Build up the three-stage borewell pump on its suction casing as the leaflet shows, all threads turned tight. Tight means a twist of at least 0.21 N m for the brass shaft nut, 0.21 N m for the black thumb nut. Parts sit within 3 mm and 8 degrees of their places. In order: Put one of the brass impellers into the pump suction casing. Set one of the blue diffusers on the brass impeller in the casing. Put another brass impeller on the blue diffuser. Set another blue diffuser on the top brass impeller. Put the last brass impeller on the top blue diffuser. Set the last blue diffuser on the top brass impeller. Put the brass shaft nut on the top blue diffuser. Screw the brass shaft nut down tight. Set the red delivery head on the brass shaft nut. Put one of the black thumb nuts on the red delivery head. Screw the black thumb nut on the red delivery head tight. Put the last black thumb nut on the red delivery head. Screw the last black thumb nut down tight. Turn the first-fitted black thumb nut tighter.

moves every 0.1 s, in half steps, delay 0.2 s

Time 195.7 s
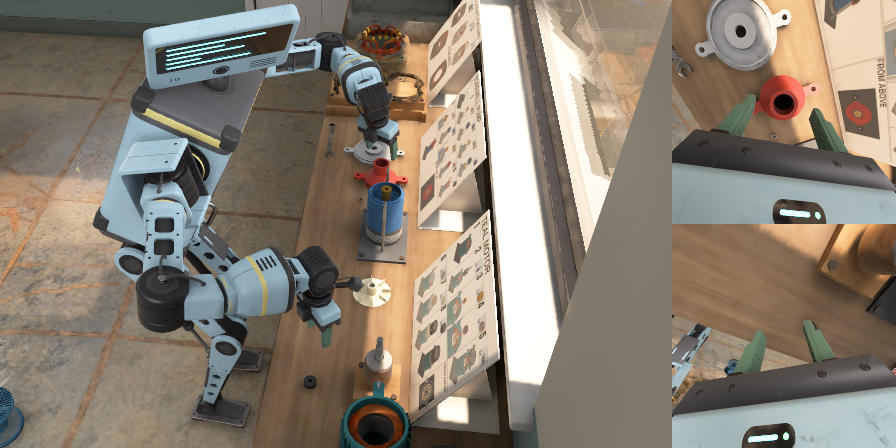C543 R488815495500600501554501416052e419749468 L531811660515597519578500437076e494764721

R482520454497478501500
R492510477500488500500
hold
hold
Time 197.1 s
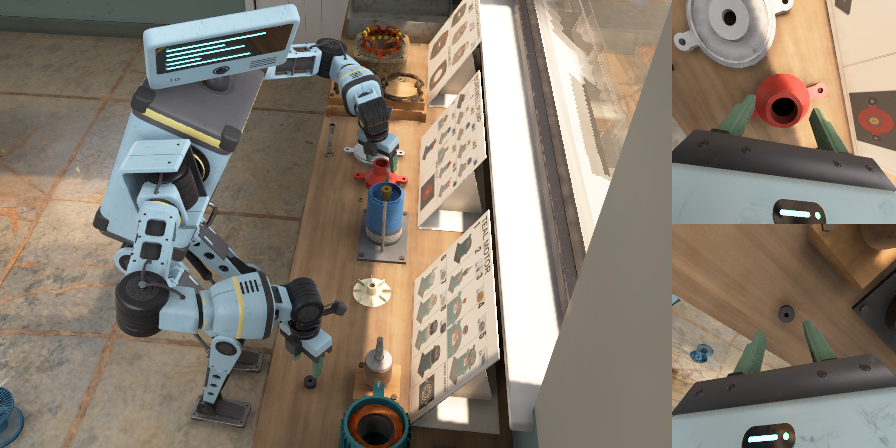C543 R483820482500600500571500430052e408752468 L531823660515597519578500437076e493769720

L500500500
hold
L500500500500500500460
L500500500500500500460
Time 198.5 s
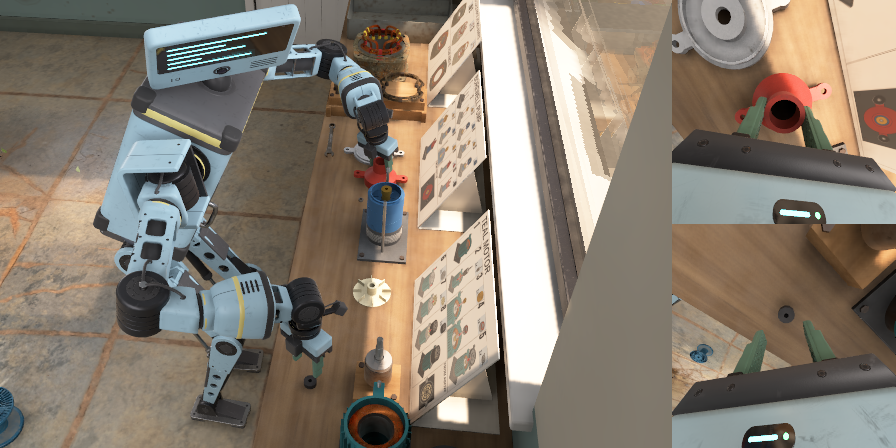C543 R483820482500600500571500430052e408752468 L531823660516597518574500433048e493769721

L499392476499544497500e510452497
L496398466500544500500e513456488
L497396460500544500500e516442483
L497398454499546497500e515434478
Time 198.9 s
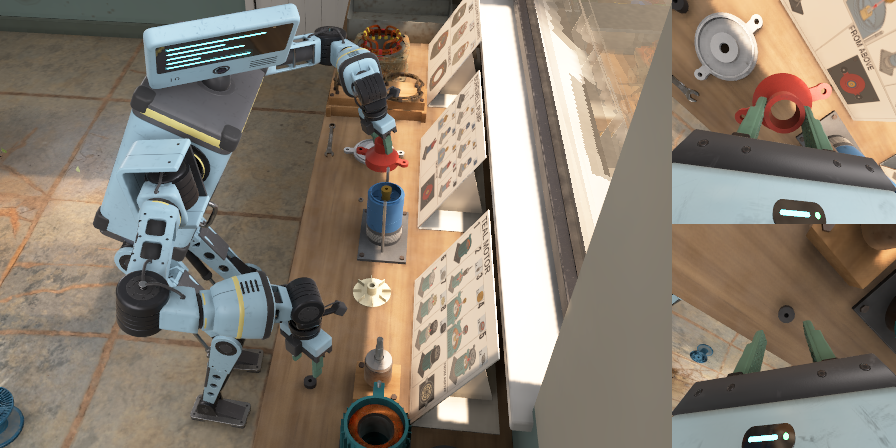C543 R483820482500600500571500430052e408752468 L531802657520597512551500414048e494759722

L494406446499546497500e514440476
L492412434499548497500e515432463
L490426423500552500500e517438453
L490446412500552500500e523460438
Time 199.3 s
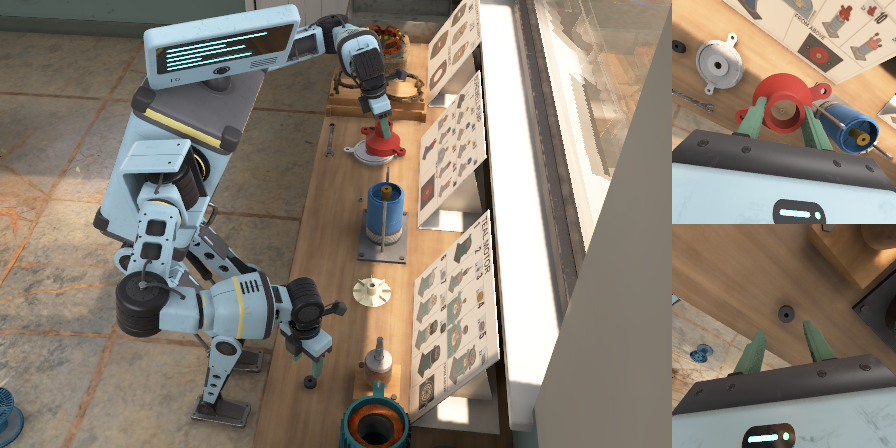C543 R483820482500600500571500430052e408752468 L531782647524597504518500402048e498746717

L488468402501550498500e527480429
L486486397499548497500e526492426
L487494395498546499500e523496423
L487502400500542500500e519500421
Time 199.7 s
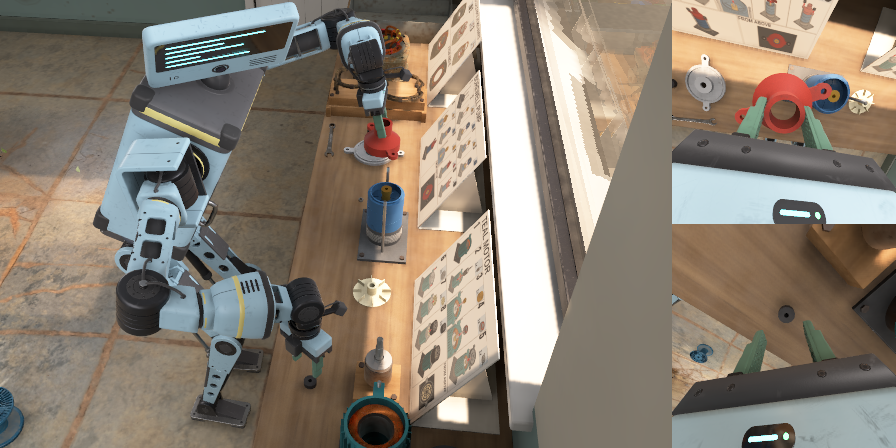C543 R483821482500600500571500430052e409751468 L529771629523597495480500402048e502738705

L486506406500540500500e515504426
L490512435498532499500e509508452
L494520467498522499500e504514484
L499512493e502508496
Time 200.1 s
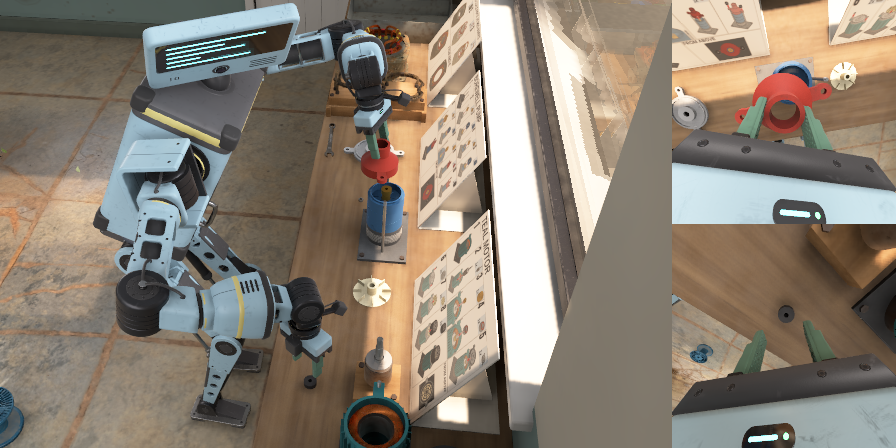C543 R483820482500600500571500430052e409751468 L526772607520597488449500414048e507738688

Le500500500
L499494502500500500500
hold
hold
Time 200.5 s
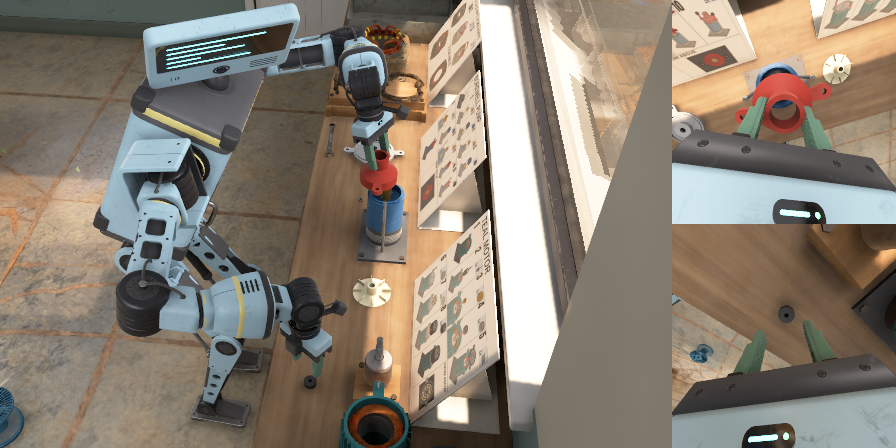C543 R483820482500600500571500430052e409751468 L525775603519597485440499420048e507740686

R501512498500488500500 L512496498
R503524497500474500500 L525500497
R505534498500470500500 L528508496501502498500
R504540500498474499500 L519512497
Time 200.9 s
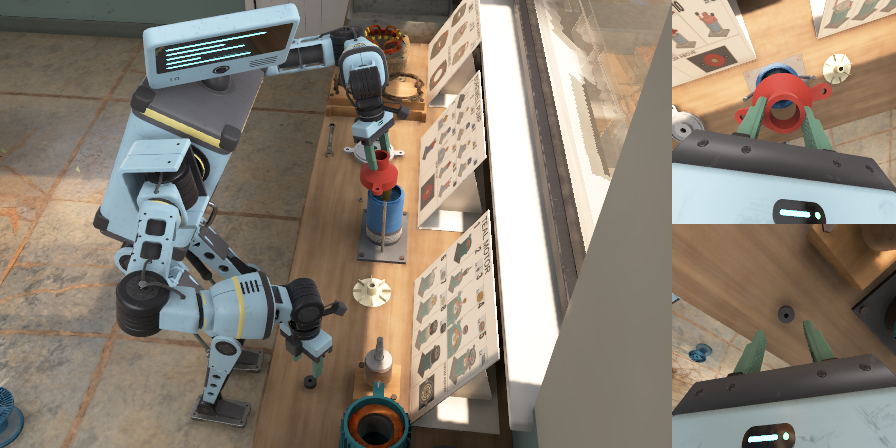C543 R483821482500600500573500432052e409751468 L526776602519597485440499420048e507740685

R502540501498486499500 L507516499
R500538500 L500518500498500499500
R498534499 L497516501
R498526499 L499514502
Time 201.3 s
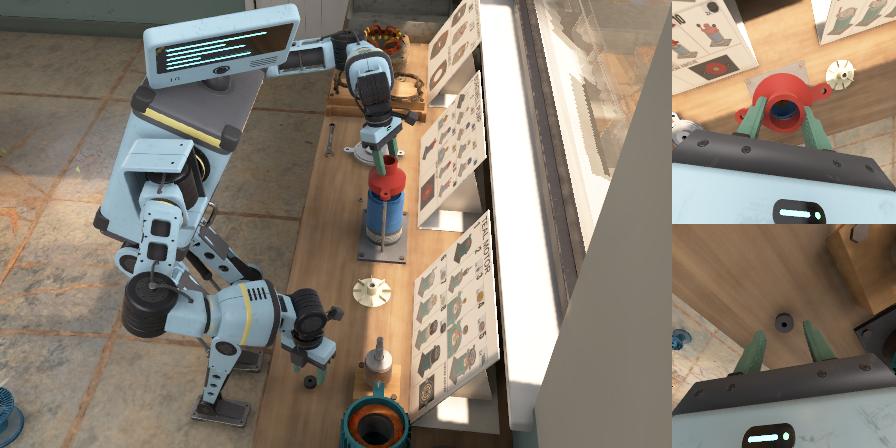C543 R484829481500600499584500446052e412752468 L531779602519597485439500420048e508742684

R498514499 L500514500
L498514499
R499500502 L497512501
L499510502
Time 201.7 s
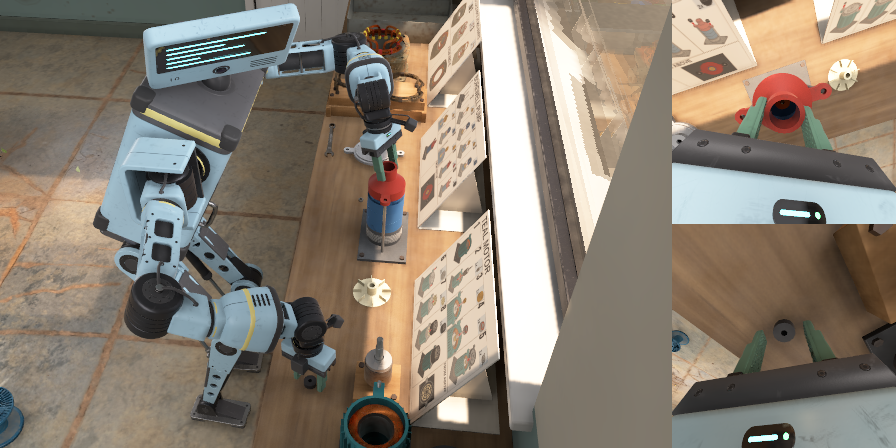C543 R484835481500600499584500446052e413753468 L531784602519597485439500420048e508745685

L499504502
hold
hold
R500500500500498500460 L500502500500500500511
